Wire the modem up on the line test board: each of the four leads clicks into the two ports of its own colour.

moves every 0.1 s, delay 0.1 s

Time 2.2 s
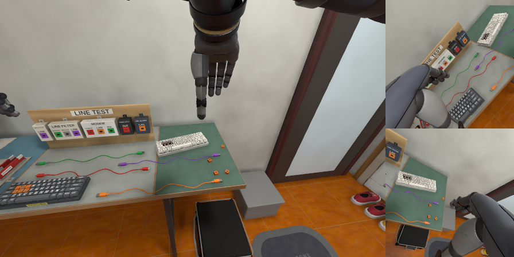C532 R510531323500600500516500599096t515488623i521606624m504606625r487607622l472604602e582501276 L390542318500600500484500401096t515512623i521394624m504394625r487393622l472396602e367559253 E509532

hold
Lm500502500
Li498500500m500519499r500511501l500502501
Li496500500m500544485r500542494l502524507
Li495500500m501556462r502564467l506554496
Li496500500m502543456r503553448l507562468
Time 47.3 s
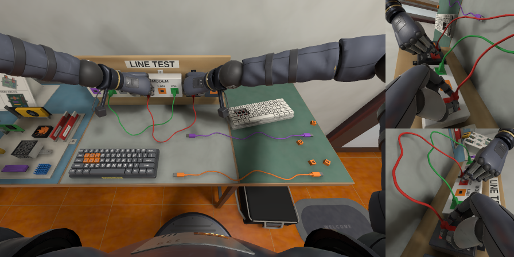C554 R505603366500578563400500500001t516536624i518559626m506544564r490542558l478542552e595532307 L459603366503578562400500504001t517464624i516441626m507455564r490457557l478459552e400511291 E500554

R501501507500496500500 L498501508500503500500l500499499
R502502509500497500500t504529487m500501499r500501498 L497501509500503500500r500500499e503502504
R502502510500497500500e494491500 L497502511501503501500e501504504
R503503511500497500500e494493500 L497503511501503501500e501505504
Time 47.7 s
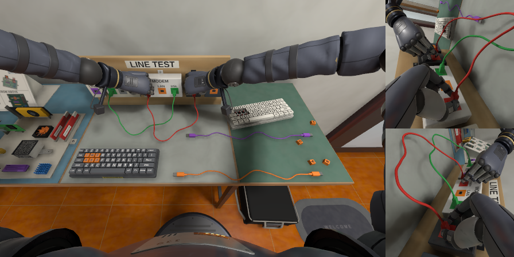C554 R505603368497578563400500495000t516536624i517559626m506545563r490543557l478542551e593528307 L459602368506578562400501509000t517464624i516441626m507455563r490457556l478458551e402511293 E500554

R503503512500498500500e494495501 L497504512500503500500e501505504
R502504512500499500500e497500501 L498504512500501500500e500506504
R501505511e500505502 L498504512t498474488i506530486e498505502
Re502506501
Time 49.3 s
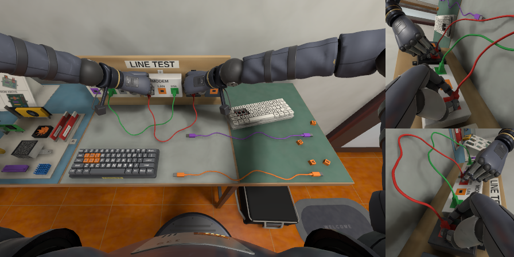C554 R505603368499578563400500499001t516537624i516559626m506545563r490543556l478542551e594531307 L459603367503578562400500505000t518463624i516441626m507455563r490457556l478458551e399513291 E500554

R500501498t502498500i501502500 L499501499501499500500t501501500i500497500
R500502494501500500500t501497500i500503500 L500502496501498500500t501503500i500497500
R499504489t501496500i500504500m500500501r500500501 L501503491501498500500t501504499i500496499m500500501r500500501
R498504485501500500500t499494500i499505499m500501503r500500503l501499504 L502503487501498500500t499507500i500495499m500499503r500502503l500500503
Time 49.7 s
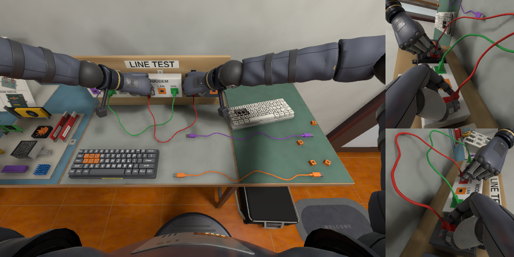C554 R505603366500578563400500500005t517534625i516562626m506545563r490543556l478542551e595534306 L459603366502578563400500502004t518465624i515437627m507455563r490457556l478458551e397514289 E500554

R498503487501500500500i499503499m500499506r500498506l500499503 L501503488501498500500t497505500i499497499m500500505r500502506l500501504
R499502491i499501499m500497506r500499503l501498506 L500503491501499500500i499499500m500501507r500501504l501502506
Rt499499500m500498506r500498505 Li500501500m500501504r500500502l501501503
R500501499m500500505r500499504l501499504 Lr500500502
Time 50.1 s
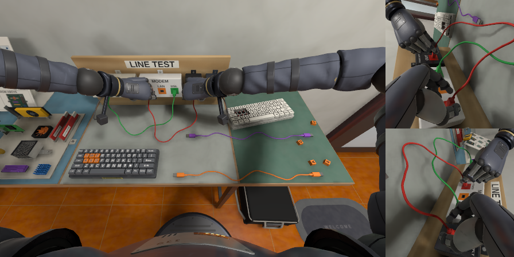C554 R504604361500577564400500500012t516529625i516566625m506544568r490542561l478540555e598538306 L459604361500577564400500500011t516471624i515433626m507455568r490459561l478459555e392517287 E500554

Rt499500500i500499500r500499504l500500502 L501500500t499501501m499500502l500500502
Rm500500502l500500502 Lr500500502
R500499500t499506500i500495500m500500502r500500502 Lt499497501i500506500m500501504r500501504l501502503
R500497502m500500501 Lt500495500l501501502
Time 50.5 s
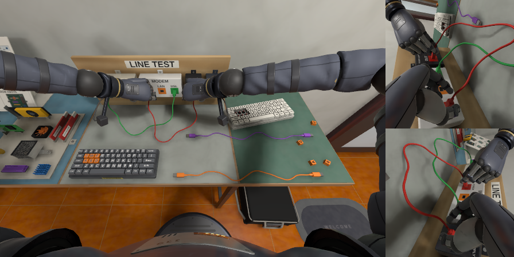C554 R504605361500577564400500500012t515528625i515566625m506544573r490541565l479539559e598538306 L459605361500577564400500500012t515472624i515434626m506456571r490459563l478460558e392518287 E500554

R500496504i500495500 L500500501t500494500i500506500
R500497503t500505500i500495500 Lt500494500i501507500
Rt500505500i500495500 L500499500t500495500i501506500
Rt500505500i500495500 L500497500t500495500i501507500
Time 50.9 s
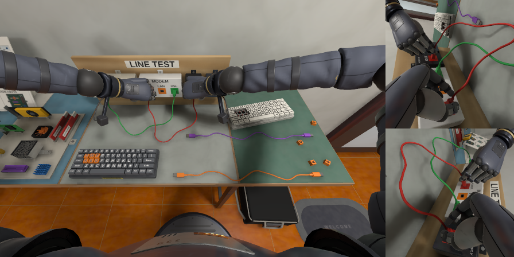C554 R504603362500577564400500500003t515534625i515560626m506544574r490541566l479539560e598537306 L459605361500577564400500500002t515466625i516441626m507457574r490460566l479461560e392518287 E500554

R500500501t500501500i501494500 L500496501t500494499i501507499
Ri501494500 Lt500498499i500503499
Rt500504499i500497499 Lt500492497i501509497m500500499r500499499l500500499
Rt500510497i501493497m500500499r500500499l500500499 Lt501487496i502513495m500500497r500500497l500500497
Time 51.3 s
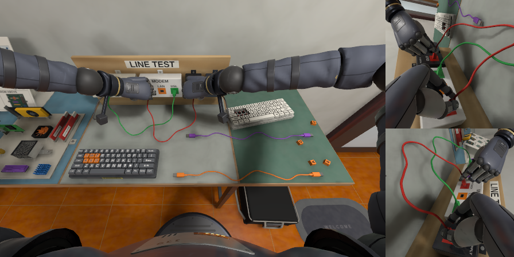C554 R504603362500577564400500500000t515536625i516555626m506544574r490541566l479539560e597537306 L459604361500577564400500500000t515463625i516445626m507457574r490460566l479461560e392517287 E500554

Rt501515496i502488495m500500497r500500497l501500497 Lt501485495i503516494
Rt501517495i502488495 Lm500500497r500500497
R501501502500498500500t501519494i502487494m500500497r500500497 L500500503500501500500t501484495i503517494m500500497r500500497l501499498
R502501505500495500500t502520494i503485494m500500497r500500497l501500497 L499500508500504500500m500500497r500500497l501499498
